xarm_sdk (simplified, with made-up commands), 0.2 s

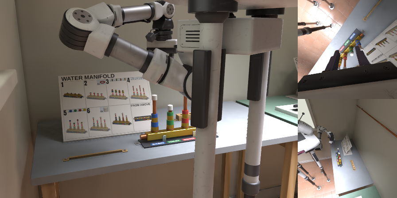R 454 -113 1128, 1 0 -100, 93 37 1, 45. Base. Camera -209 717 1292, 64 -73 -24, -75 -66 -2
arm.set_servo_cartesian([453.7, -112.8, 1127.9, 179.7, 0.2, 111.6])
arm.set_gripper_position(349)
base.move(0.0, 0.0, 0.0)

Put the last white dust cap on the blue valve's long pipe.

finish()
